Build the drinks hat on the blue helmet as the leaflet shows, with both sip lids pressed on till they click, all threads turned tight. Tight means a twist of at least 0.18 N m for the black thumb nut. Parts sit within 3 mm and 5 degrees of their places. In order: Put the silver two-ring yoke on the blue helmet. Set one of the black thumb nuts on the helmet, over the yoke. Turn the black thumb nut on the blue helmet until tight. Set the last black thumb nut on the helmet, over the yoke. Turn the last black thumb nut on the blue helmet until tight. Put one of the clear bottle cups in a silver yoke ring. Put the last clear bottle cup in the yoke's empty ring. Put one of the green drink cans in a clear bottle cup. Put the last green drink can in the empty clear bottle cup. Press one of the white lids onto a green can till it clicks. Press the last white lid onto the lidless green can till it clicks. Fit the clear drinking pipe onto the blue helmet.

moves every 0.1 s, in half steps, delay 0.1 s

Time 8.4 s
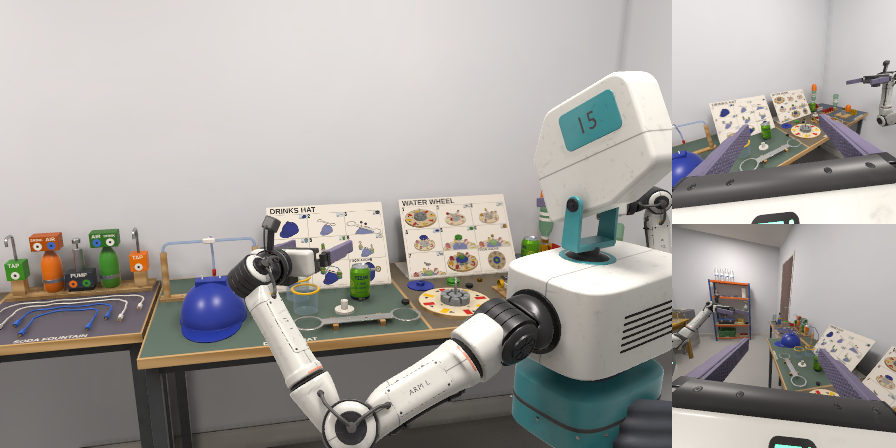C515 R630580588401507509510508599128e710649576 L489587532544507590590489457128e501633436

hold
R500496500 L500496500
R500488500e500488500 L500488500e500488500
R500476500e499476498 L500476500e500476500
R500466500e499466498 L500464500e500464500
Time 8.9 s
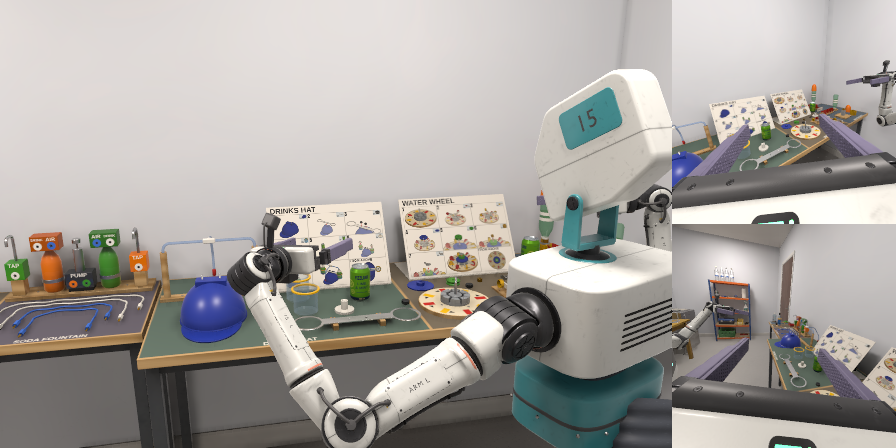C515 R630578588401507509510508599128e710648576 L488585532544507590590489457128e501632436

R500458500e501458502 L500456500e500456500
R500448500e506448506 L500448500e497450499
R500452500e505452504 L500452500e497454499
R500458500e501458502 L500460500e500460500
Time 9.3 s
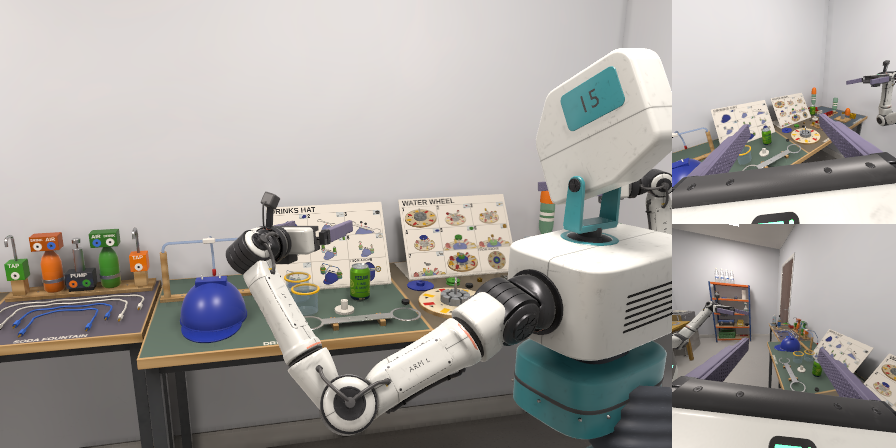C515 R630568588401507509510507599128e710638577 L489574532544507590590490457128e500623436

R500460500e498462501 L500462500e500462500
R500462500e499464498 L500462500e500462500
R500462500e499462498 L500462500e500462500
R500460500e500460500 L500460500e500460500
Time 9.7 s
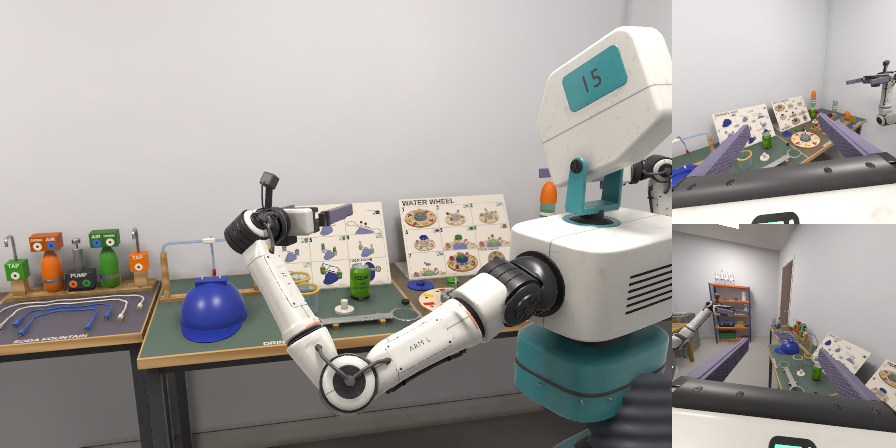C515 R630559588401507509510508599128e711629577 L489566532544507590590489457128e500614436

R500462500e499462498 L500462500e500462500
R500462500e499462498 L500462500e500462500
R500462500e499462498 L500462500e500462500
R500458500e500460500 L500460500e500460500
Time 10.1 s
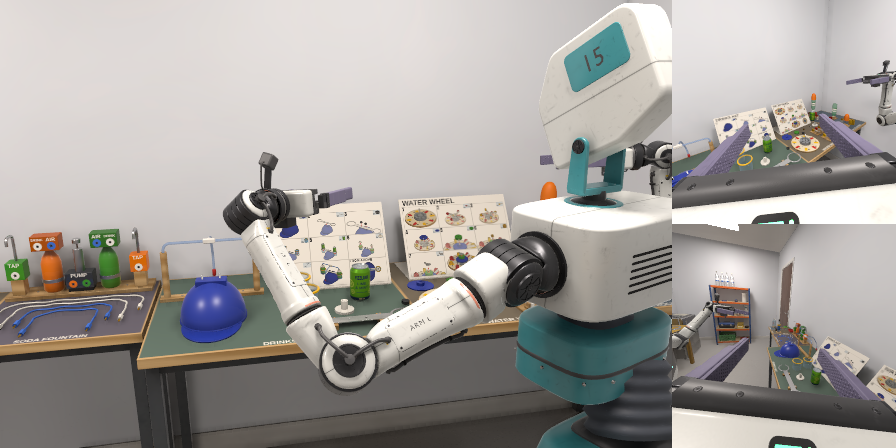C515 R630550588401507509510508599128e711620577 L489557532544507590590489457128e500605436

R500458500e500460500 L500460500e500460500
R500460500e500460500 L500460500e500460500
R500462500e499464498 L500462500e500462500
R500464500e496466498 L500464500e501464502
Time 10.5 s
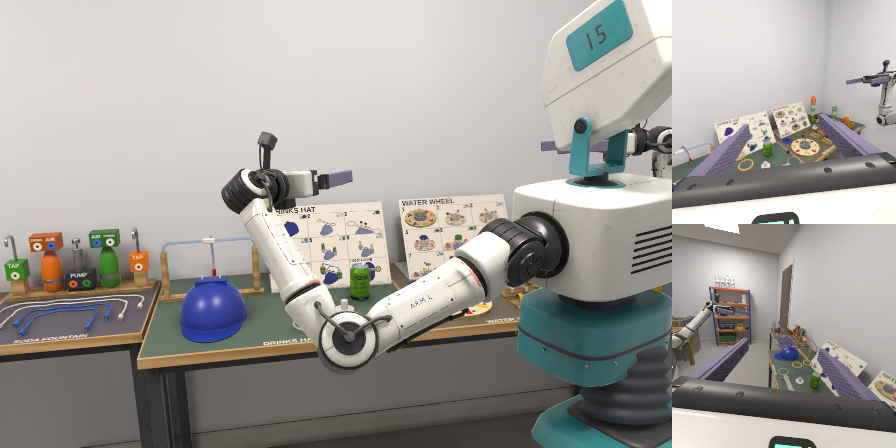C515 R630541588401507509510508599128e711611577 L489548532544507590590489457128e500596436

R500472500e494472494 L500470500e503468501
R500482500e494482494 L500482500e503478501
L500492500
hold
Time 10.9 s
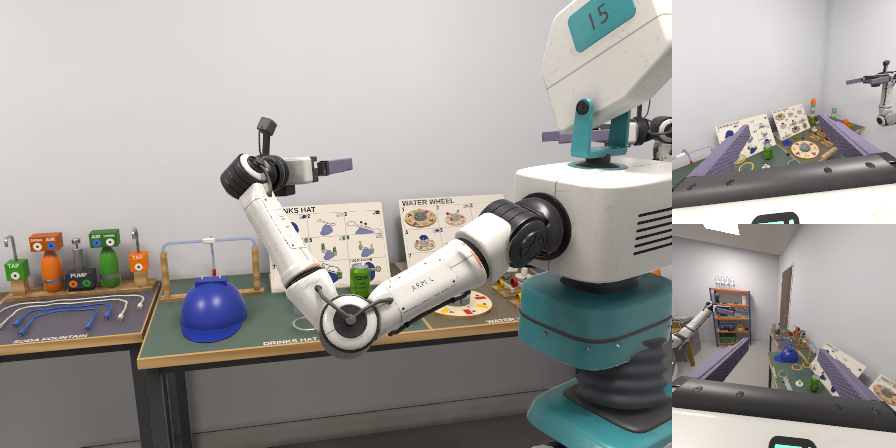C515 R630536588401507509510508599128e710605576 L489543532544507590590489457128e501589436

hold
hold
hold
B501500502
B510500511
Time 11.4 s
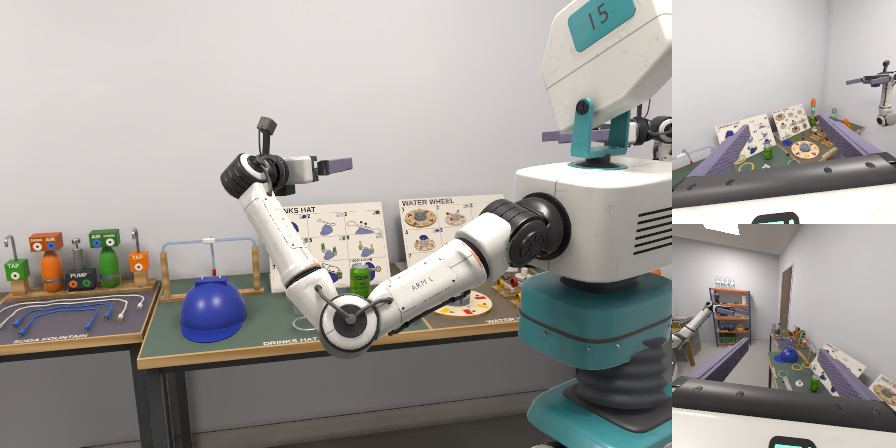C515 R630536588401507509510507599128e709605576 L489543532544507590590489457128e501589436

B524501528
L495504503 B538502545
R492502506 L492506503 B548502557
B552502561
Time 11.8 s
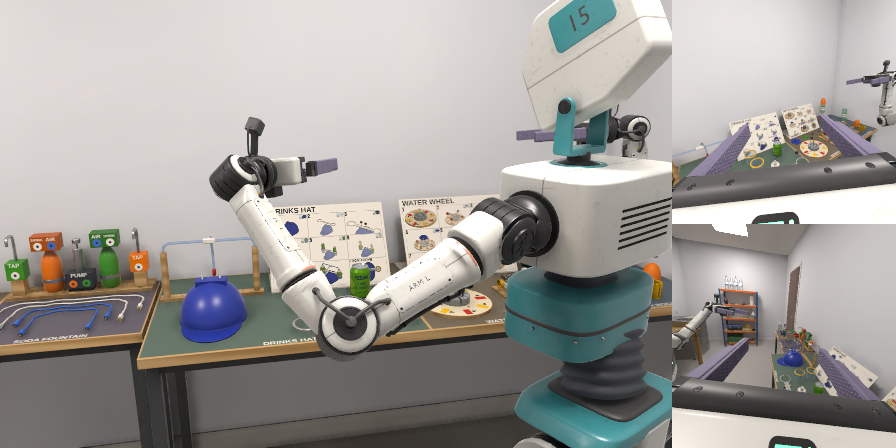C515 R613536598400507499500507600128e697605590 L478543528534507594594489466128e500589434

B549502557
B541502547
B527501533
B512501515
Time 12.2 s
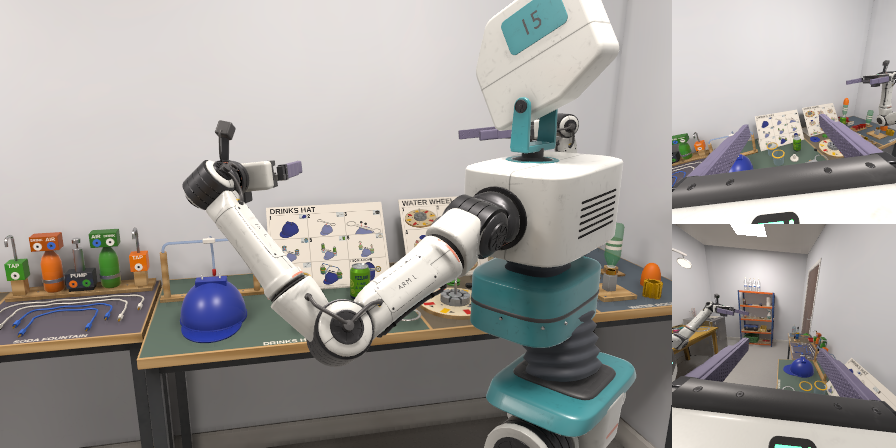C515 R583536611402507483483508598128e666605618 L460543520519507598598489482128e498589431

R508498497 L507496500 B505501496
B511500479
B522499466
R496502508 B532498454
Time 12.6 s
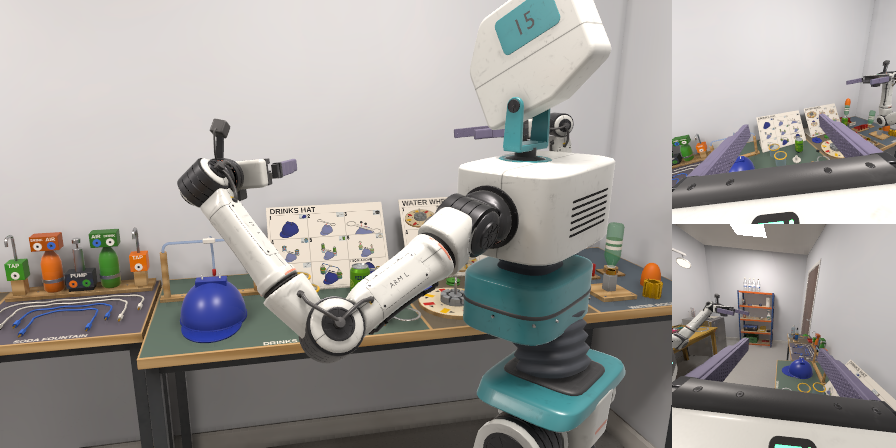C515 R583536614401507486486507599128e662605621 L458542526521507597597490479128e494589434

L497502507 B539498444
R503500501 B545498436
B548497430
L499500503 B550496428
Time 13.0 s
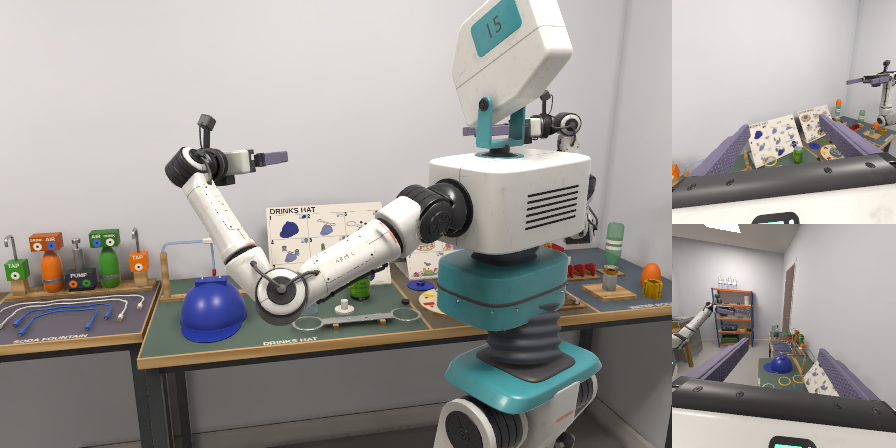C515 R590536630400507503504507600128e669605623 L452543567539507592592489462128e473589466

B549497429
B546497433
B541498439
B535498449
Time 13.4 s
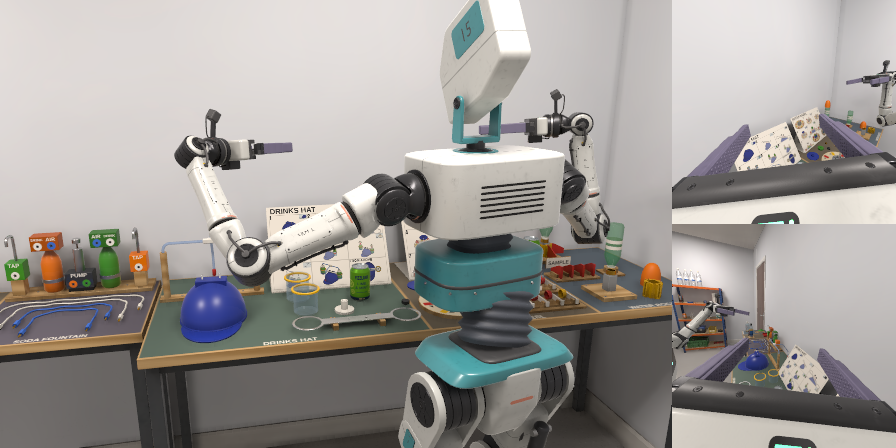C515 R603536648403507524525508597128e678605623 L454543615557507582582489443128e453589512

B526499461
B517499474
R499498496 L498498494 B508500488
R498498497
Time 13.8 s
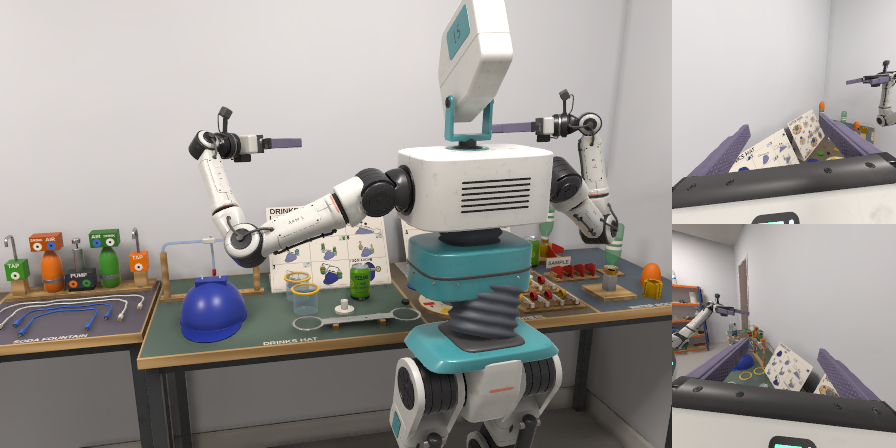C515 R611536655406507535535508593128e684605622 L460543638566507575575489435128e446589541

L497500495
hold
hold
hold
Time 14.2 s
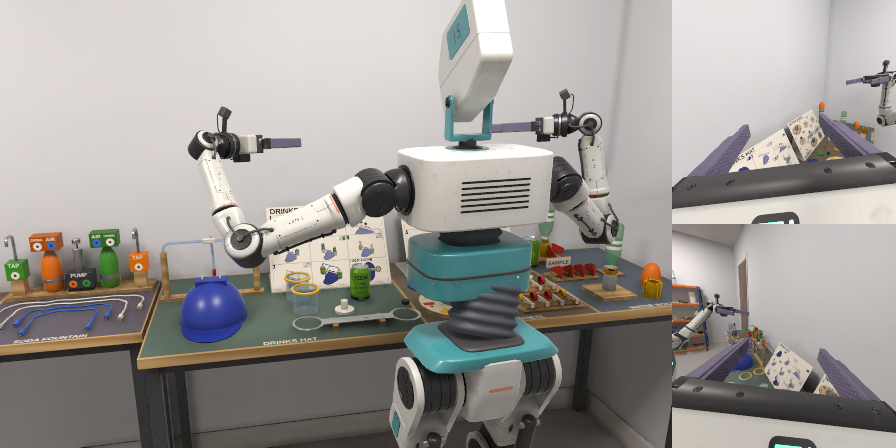C515 R610536654406507534535507593128e684605622 L459543637566507575575489435128e446589541

hold
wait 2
L502504503
L507510507497500502500
L513516513496502505500
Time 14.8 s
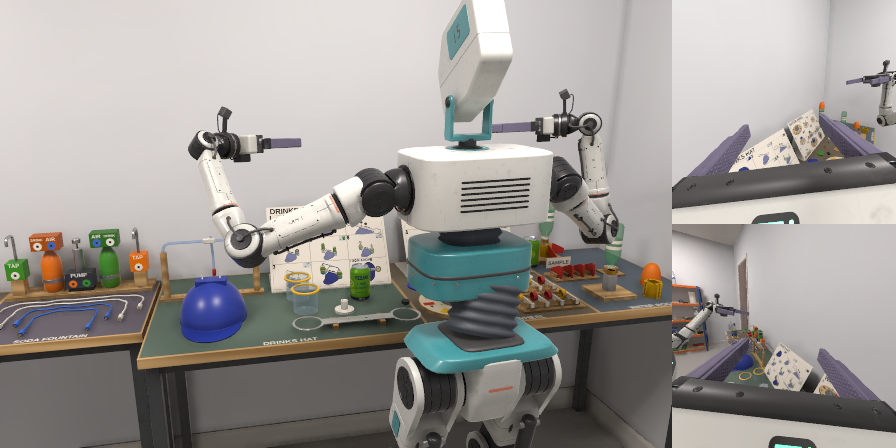C515 R610536655406507534535507593128e684605622 L459543638566507575575489435128e446589542

L519524518494504506500e498498508
L524532525491504508500e498498511
L532542529489504509500e497496509
L536548532489504512500e497494509
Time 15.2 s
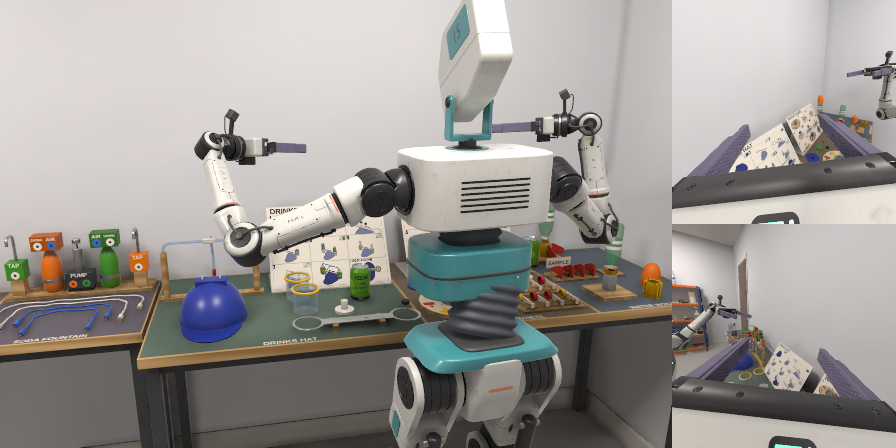C515 R610536655406507535535508593128e684605622 L463548642567514573574490434128e446589543

L540556531488504515500e497492509
L544564530485506517500e496492512
L549572530485508517500e496492515
L552576528485508520500e496490515
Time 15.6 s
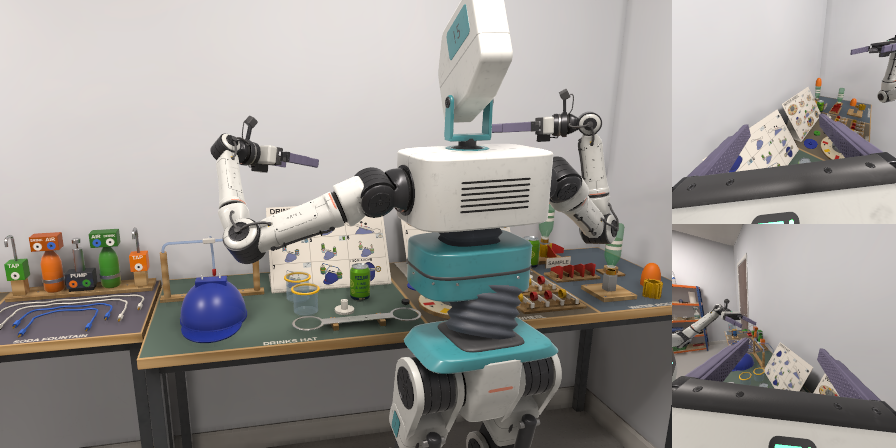C515 R610536655406507535535507593128e684605623 L472560649567528569573491432128e445587545

L553582522486510522500e497492514
L553588515485510524500e496488512
L553594510485512524500e495486511
L550596503485512524500e495486511
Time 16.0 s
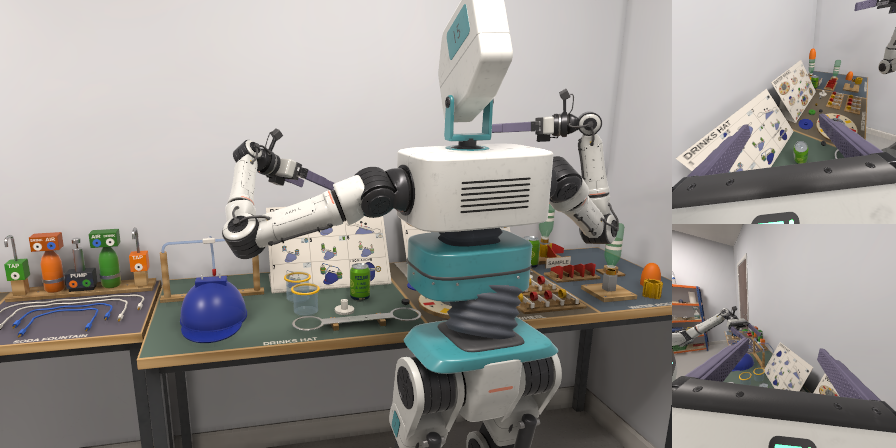C515 R610536655406507535535508593128e684605622 L484579654566546559569495428128e444585549

L549598494486514526500e496488512
L549598487486514526500e496486508
L544598480488516525500e496486508
L539596472488516525500e497486509
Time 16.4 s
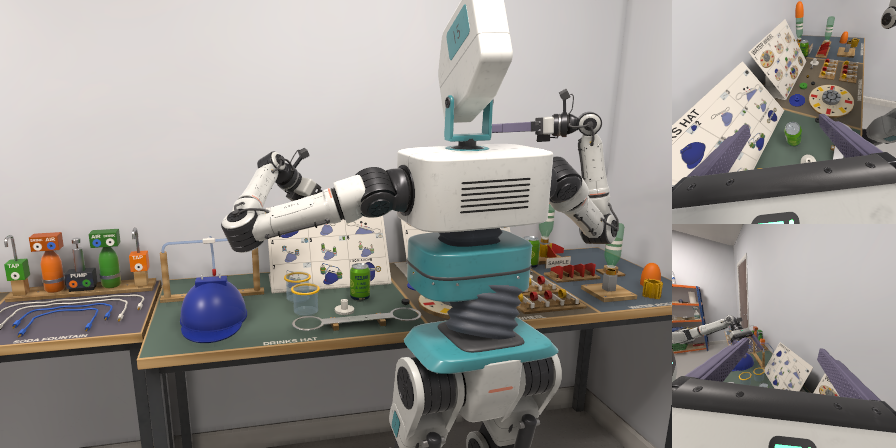C515 R610536655406507535535508593128e684605623 L495600653560564547562500421128e443582551

L534594465490518524500e497486507
L531590460490518521500e497486507
L528586455490518521500e496486505
L524578450492518520500e498488504
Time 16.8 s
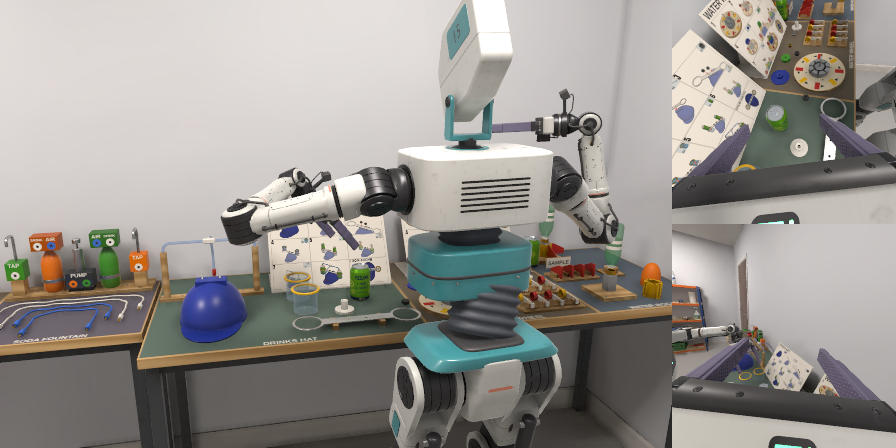C515 R610536655406507535535507593128e684605622 L503621646553578534550503414128e442579553

L520572448491516518500e498488504
L518568447491516516500e498488504
L515560447492516513500e498490501
L513552448493516512500e497488499
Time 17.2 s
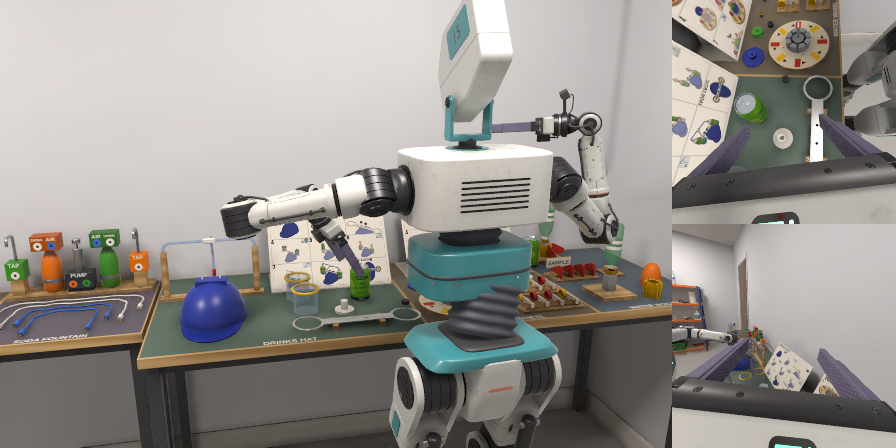C515 R610536655406507534535507593128e684605623 L508638635545587522538504408128e442576554

L512546449495514511500e499492498
L509540453494512509500e499496498
L507534457494512506500e500496500
L507528464496510505500e498490501
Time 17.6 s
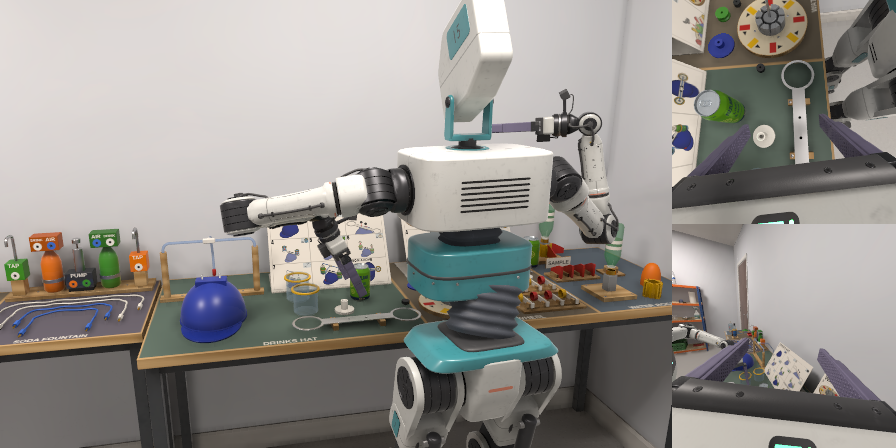C515 R610536655406507534535508593128e684605622 L510648623540591514528502404128e441575553

L506522469496508505500
L505516475498506504500
L503512479497506502500
L501508487
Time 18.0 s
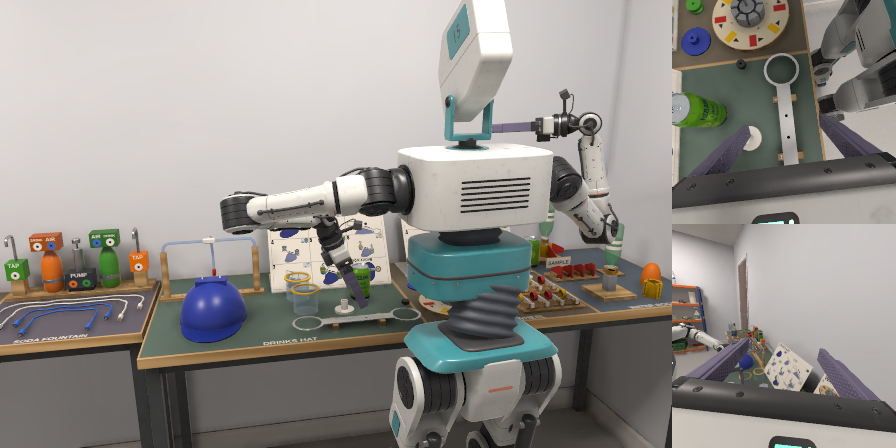C515 R610536655406507534535508593128e684605622 L512653616537592509521501402128e441574553

L501504494
hold
hold
L500498500500500500460
L502498499500500500460
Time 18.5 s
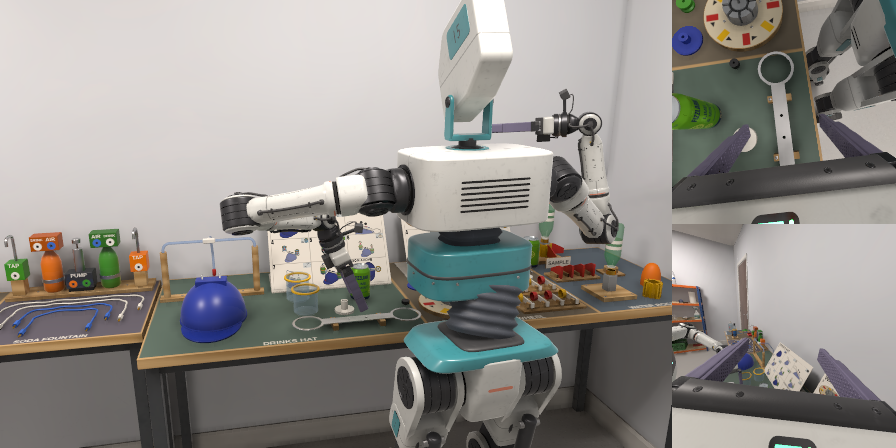C515 R610536655406507534535508593128e684605622 L512654615537593507520500402128e441574553

L502500499500500500460
L500500500
L500500500500500500460
L500500500500500500464
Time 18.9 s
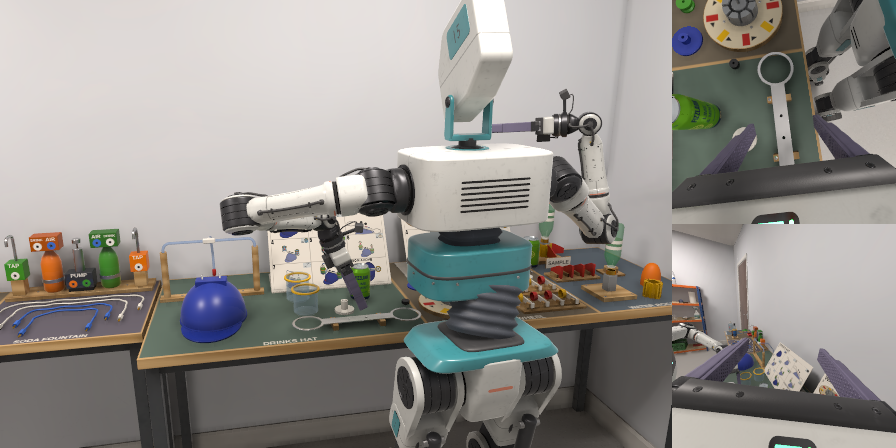C515 R610536655406507534535508593128e684605622 L512654614537593507520500402096e441574552

hold
hold
L503520508e501502516
L506542513500502500500e504514528
